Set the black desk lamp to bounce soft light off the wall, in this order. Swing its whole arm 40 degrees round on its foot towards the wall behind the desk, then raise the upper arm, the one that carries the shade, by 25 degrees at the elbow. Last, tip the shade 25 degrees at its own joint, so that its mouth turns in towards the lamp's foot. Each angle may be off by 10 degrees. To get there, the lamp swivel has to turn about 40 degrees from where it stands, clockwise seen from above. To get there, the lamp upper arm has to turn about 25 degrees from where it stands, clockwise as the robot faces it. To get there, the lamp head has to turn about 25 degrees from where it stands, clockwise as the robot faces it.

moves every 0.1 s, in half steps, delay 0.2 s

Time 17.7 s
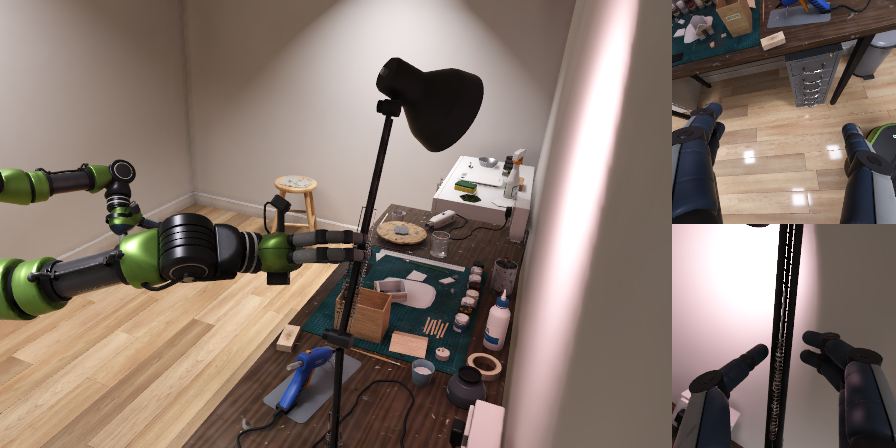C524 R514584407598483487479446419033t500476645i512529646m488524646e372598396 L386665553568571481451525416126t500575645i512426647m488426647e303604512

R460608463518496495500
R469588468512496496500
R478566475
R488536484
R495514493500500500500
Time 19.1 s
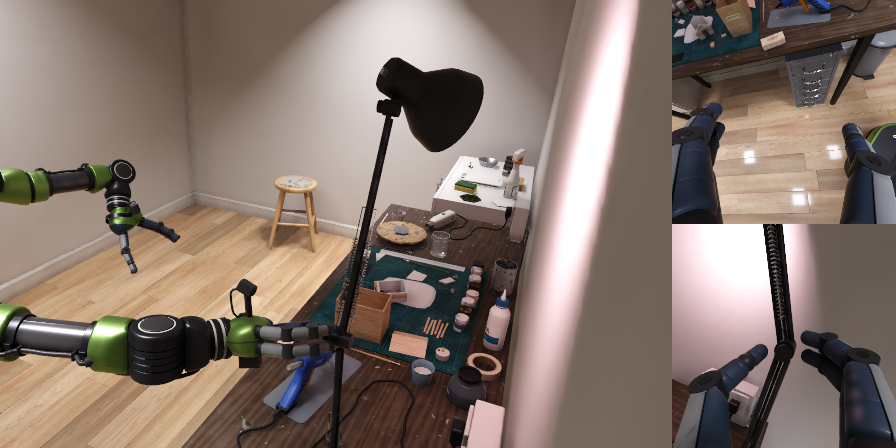C524 R505611398597481487480460410036t500473645i512526646m488526646e361602392 L386665552568571481451525416126t500575645i512426647m488426647e303604512

hold
R499498496500498500500t500503500i500496500m500497500
R499500494500496500500t500502500i500498500m500498500
R499500494t500510497i500492498m500492498
Rt500505500i500494500m500494500
Rt500502500i500499500m500499500
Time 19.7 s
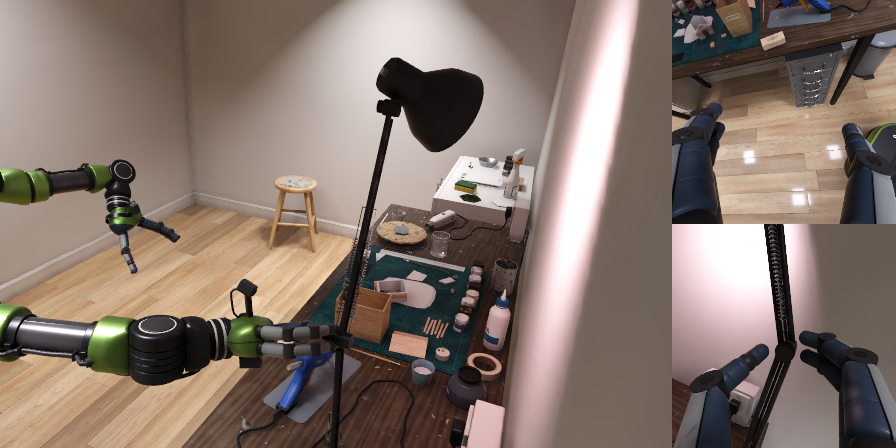C524 R505611398597481488481460410032t500475645i512524646m488525646e362602392 L386665553568571481451525416126t500575645i512426647m488426647e303604512

R498498498t500506498i500495499m500495499
Rt500517494i500487496m500487496
Rt500520491i500483494m500484494
Ri500488495
R498496500t500518492i500489496m500484495
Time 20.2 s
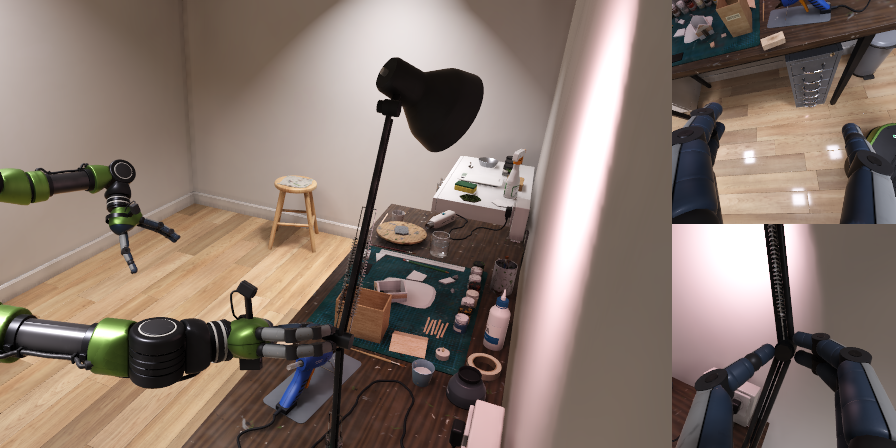C524 R505611398598481489482460410016t500483643i512516645m488517645e362602392 L386665553568571481451525416126t500575645i512426647m488426647e303604512

R507496519492498503500
R516498544485498508500
R529500575475498512500t500517493m500483494
R540506597470500514500
R546512609464500515500
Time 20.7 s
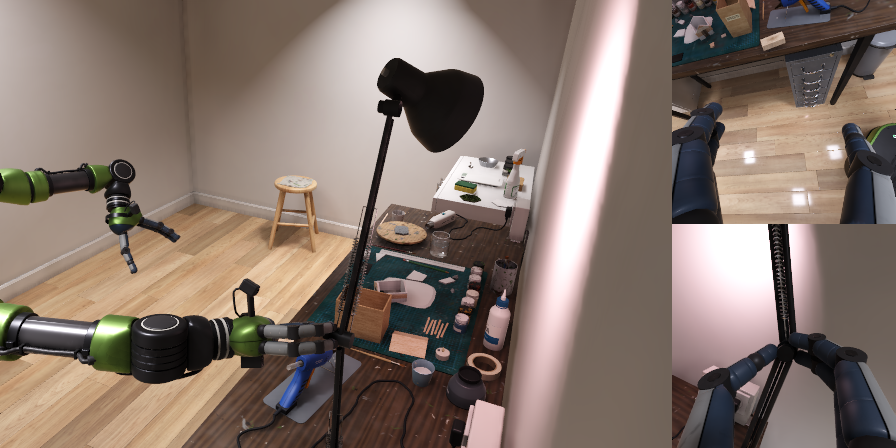C524 R506611400598483489482457412013t500485643i512514644m488518645e363602392 L386665552568571481451525417126t500575645i512426647m488426647e303604512

R546520611464500515500 L500500502
R546528607462500516500
R545534603464500517500
R545540599464500517500
R540544595466498517500
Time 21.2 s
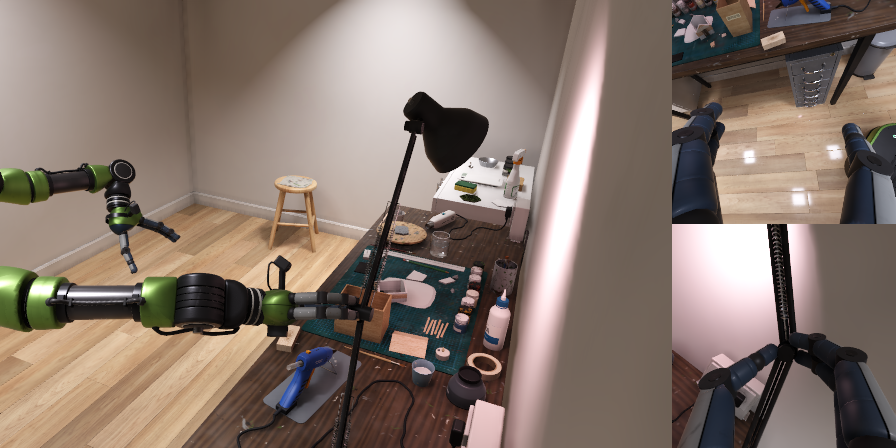C524 R516616424599491491488432428013t500485643i512514645m488518645e376596402 L386665553568571481451525416126t500575645i512426647m488426647e303604512

R534542582470498514500
R525534563476498514500 L498500500
R514522538
hold
R499500506498498502500
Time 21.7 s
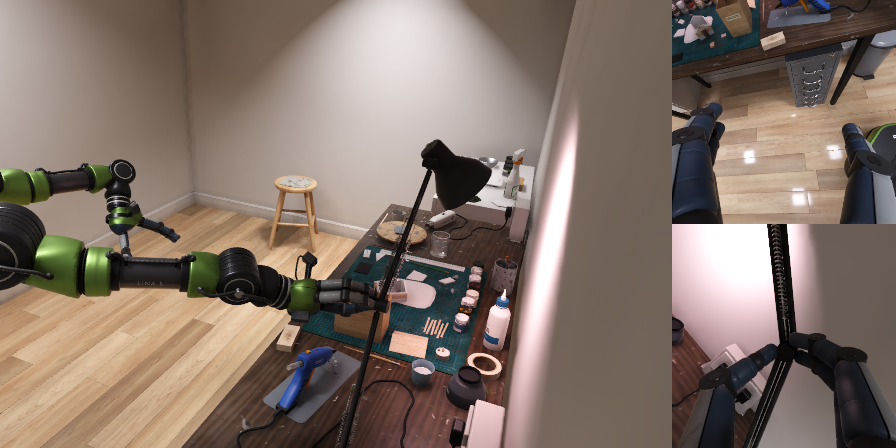C524 R524624441600499492495417445013t500485643i512514645m488518645e388586411 L386665553568571481451525416126t500575645i512426647m488426647e303604512

hold
hold
Rt500512495i500491497m500486495
Rt500504498i500497499m500495498
Rt500499500i500501500m500501500
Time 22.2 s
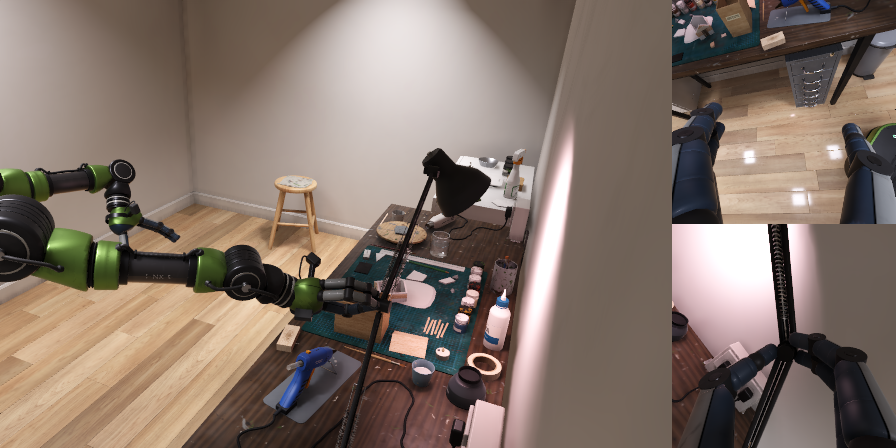C524 R524625442600500493496416446015t500484643i512514645m488518645e389586411 L386665552568571481451525416126t500575645i512426647m488426647e303604512

Rt500498500i500502500m500502500
Rt500497500i500503500m500503500
Rm500502500
R498500500
hold
R494498499t500496500i500505500m500503500
R476498499t500485501i500515501m500514500
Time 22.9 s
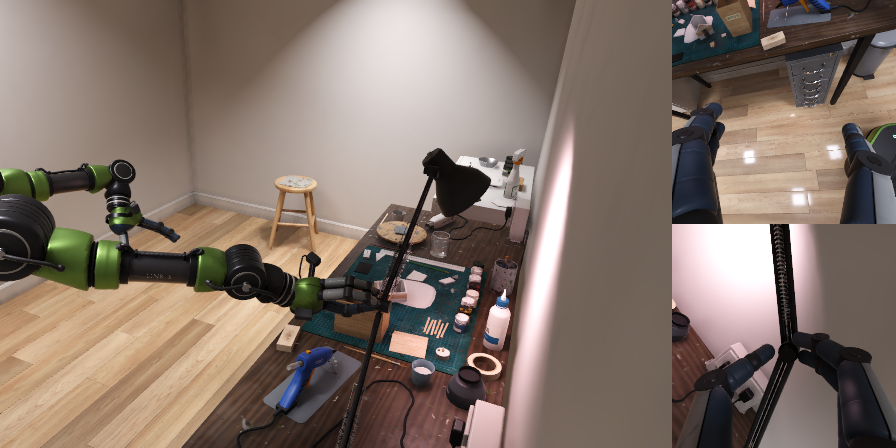C524 R524625443600500493497416446021t500481643i512518645m488523646e389586411 L386665553568571481451525416126t500575645i512426647m488426647e303604512

R452498501t500477502i500524502m500524501
R419498502t500480502m500518501
R397496501m500509500
R380498497t500495500i500505500
R376498494
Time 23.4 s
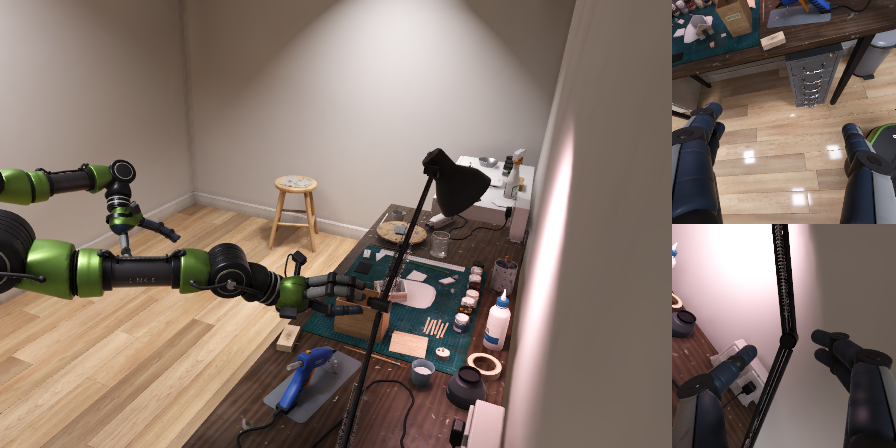C524 R515625443600501493497416446065t500459646i512540647m488543647e381592410 L386665553568571481451525416126t500575645i512426647m488426647e303604512

R378498491i500502500
R387498490t500499500
R408498491
R432500492
R461498496
